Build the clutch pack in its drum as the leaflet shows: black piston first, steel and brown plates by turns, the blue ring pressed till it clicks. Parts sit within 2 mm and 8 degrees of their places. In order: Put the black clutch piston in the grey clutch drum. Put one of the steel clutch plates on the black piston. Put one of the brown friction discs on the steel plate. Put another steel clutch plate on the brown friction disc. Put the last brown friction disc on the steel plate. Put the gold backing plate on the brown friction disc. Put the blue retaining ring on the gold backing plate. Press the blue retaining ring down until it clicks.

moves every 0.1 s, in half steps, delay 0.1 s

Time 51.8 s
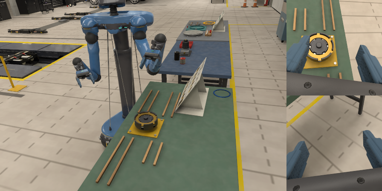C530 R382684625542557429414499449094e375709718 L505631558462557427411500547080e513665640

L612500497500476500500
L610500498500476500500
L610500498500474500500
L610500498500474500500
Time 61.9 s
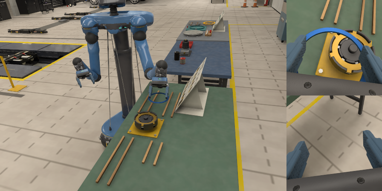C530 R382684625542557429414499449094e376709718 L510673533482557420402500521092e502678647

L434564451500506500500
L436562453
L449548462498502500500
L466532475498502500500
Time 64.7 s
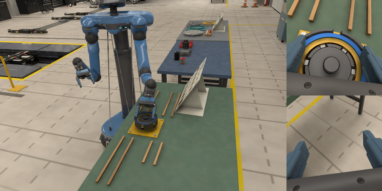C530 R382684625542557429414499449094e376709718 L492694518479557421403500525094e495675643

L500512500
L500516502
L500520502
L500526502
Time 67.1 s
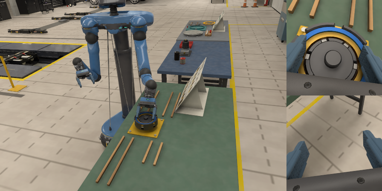C530 R382684625542557429414499449094e376709718 L492697520479557421403500525091e495677645

L500496500
L500492500
L500492500
hold
hold
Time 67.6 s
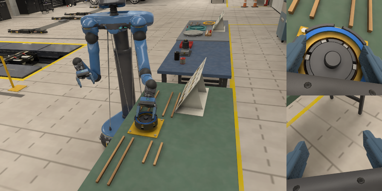C530 R382684625542557429414499449094e376709718 L492696520479557421403500525091e495677645

L500488500
L500478500
L500476500
L500480502
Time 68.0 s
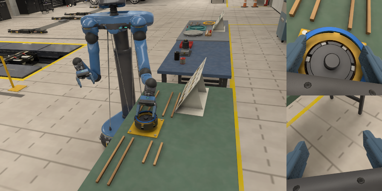C530 R382684625542557429414499449094e376709718 L492692520479557421403500525091e495676644

L500488502
hold
hold
L500508502
L498518502
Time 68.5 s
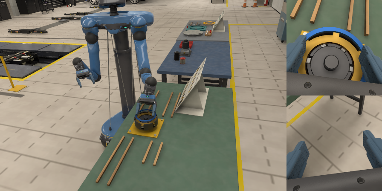C530 R382684625542557429414499449094e376709718 L492691520479557420403500525091e495676644

L500522502
L500518500500502500490
L500512500
L500506502
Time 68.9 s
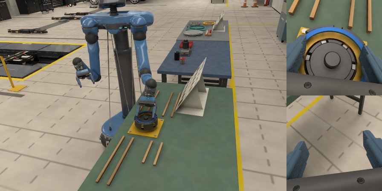C530 R382684625542557429414499449094e376709718 L492696520479557421403500526091e495677645

L500502502
hold
hold
hold
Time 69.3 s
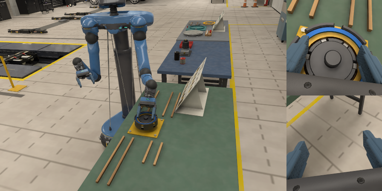C530 R382684625542557429414499449094e376709718 L492696520479557421403500526081e495677645

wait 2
L497492495
L496486491500500500513
L498488490
L498496492
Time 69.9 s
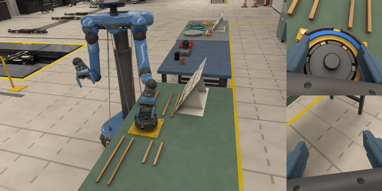C530 R382684625542557429414499449094e376709718 L492694519479557421403500526081e495675643

hold
hold
L500506500
L500514500
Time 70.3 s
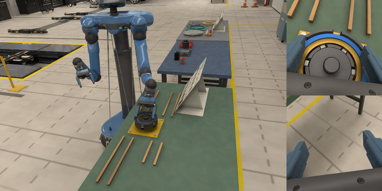C530 R382684625542557429414499449094e376709718 L492694518479557421403500526094e495675643

L500516502
L500518502
L500528502
L500534502
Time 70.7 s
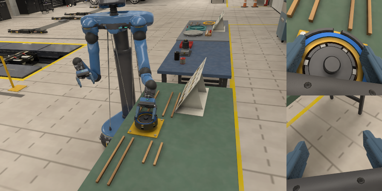C530 R382684626542557429414499449094e376709719 L492695518478556420403500526094e495675643

L500536502
hold
hold
hold
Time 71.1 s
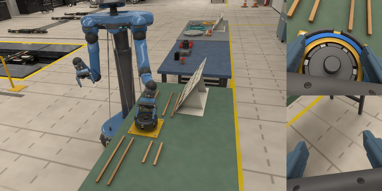C530 R381684626542557429414499449094e376709719 L492696518478554419403500526094e495675644

L500514500
L500498500508500498486
L498496502
L498494502
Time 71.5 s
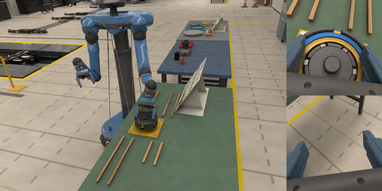C530 R382684625542557429414499449094e375709718 L492696518479557421403500526094e495675643

hold
L500496502
hold
hold
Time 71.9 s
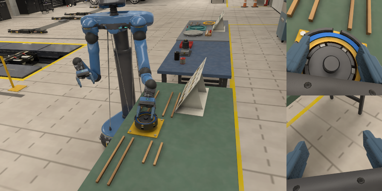C530 R382684625542557429414499449094e375709718 L492695518479557421403500526080e495675643

L501502506
L503504512
L503506512
L501506506500500500514
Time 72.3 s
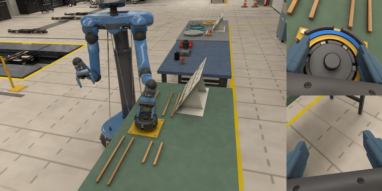C530 R382684625542557429414499449094e375709718 L492696520479557421403500526080e495677645

hold
hold
L500500500
L500500500
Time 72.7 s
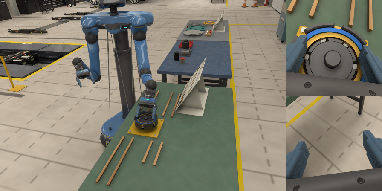C530 R382684625542557429414499449094e375709718 L492697520479557421403500526092e495677645

hold
hold
L500496500
L500492500
hold
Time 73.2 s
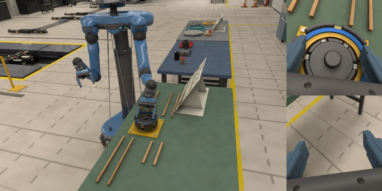C530 R382684625542557429414499449094e375709718 L492697520479557421403500526092e495677645

hold
L500494500
L500496500
L500498500498500500490
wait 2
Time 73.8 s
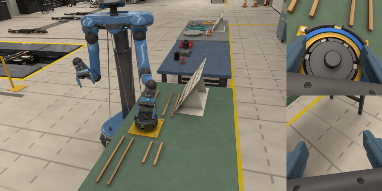C530 R382684625542557429414499449094e375709718 L492696520479557421403500526089e495677645

hold
hold
hold
L500488502
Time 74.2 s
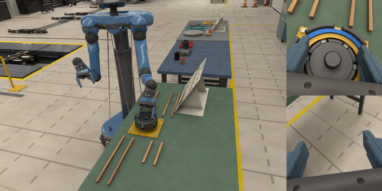C530 R382684625542557429414499449094e376709718 L492696520479557421403500526082e495677645

L500464502
L502440516500502500513
L505428542500506500500
L509430566502512500500
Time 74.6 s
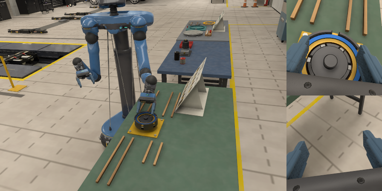C530 R382684625542557429414499449094e376709718 L493685524477557421404500528084e496678646

L509434578502514500500
L511440584500514500500
L511444586500516502500
L509450576502514502500
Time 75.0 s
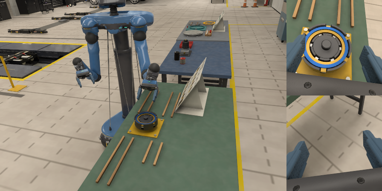C530 R382684625542557429414499449094e376709718 L495671542469557424407500538094e500683651

L506462556502510500500
L504478534500508500500
L499492515
hold
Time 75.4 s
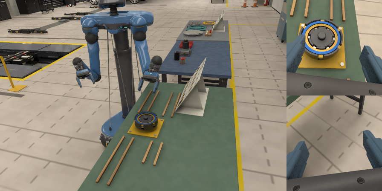C530 R382684625542557429414499449094e375709718 L496665551465557426409500543094e502684653

L500500500
hold
hold
hold
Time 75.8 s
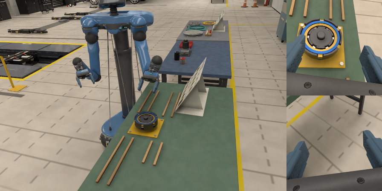C530 R382684625542557429414499449094e376709718 L496665551465557426410500543094e502684653

hold
hold
hold
hold
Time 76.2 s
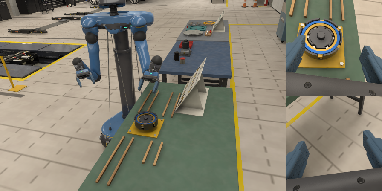C530 R382684625542557429414499449094e376709718 L496665551465557426410500543094e502684653

done
